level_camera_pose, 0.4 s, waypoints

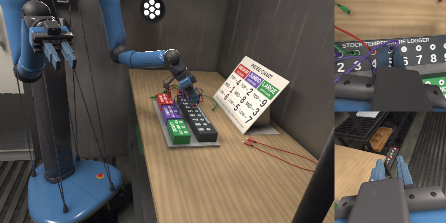R -233 193 611, 58 37 -73, -78 0 -63, 27. L 179 463 1089, 59 81 -2, -4 1 -100, 10. Base. Camera 581, 4 44 89, 100 -10 0
R442548403558537427422500437027 L545616522559581498496501400010 B500500500

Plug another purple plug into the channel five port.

L545620522559581498496501400000
